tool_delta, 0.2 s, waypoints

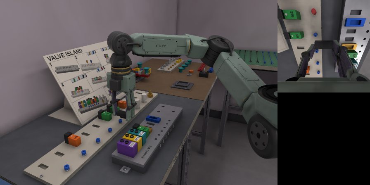R -65 345 657, -1 100 1, 89 2 -46, 51. Base. Camera 425, -1 38 93, 100 2 0

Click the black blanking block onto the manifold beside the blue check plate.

R527573501499500499491 B500500500
